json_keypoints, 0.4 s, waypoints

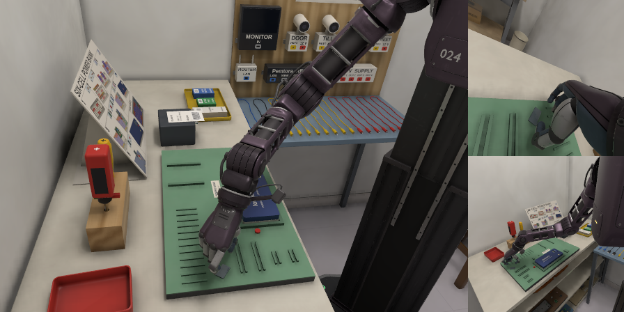R 532 -186 50, -1 0 -100, 95 30 -1, 25, tips 14 14 90, 14 65 91, 5 37 62, -8 34 55, -18 33 50. Base. Camera 871 126 603, -62 -56 -55, -70 71 7
{"arm": {"points": [533.0, -185.8, 170.3, 510.6, -192.4, 50.5, 553.4, -179.0, 50.2], "thumb": [13.6, 13.6, 90.4], "index": [13.8, 65.4, 91.4], "middle": [5.4, 36.7, 62.2], "ring": [-8.3, 33.7, 55.3], "little": [-18.2, 33.0, 49.5]}, "base": [0.0, 0.0, 0.000]}

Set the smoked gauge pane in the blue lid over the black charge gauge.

{"arm": {"points": [537.5, -182.8, 165.5, 515.7, -189.4, 45.5, 558.7, -176.0, 45.4], "thumb": [13.5, 13.5, 90.4], "middle": [5.4, 36.8, 61.8], "little": [-18.1, 33.0, 49.6]}, "base": [0.0, -0.1, 0.000]}
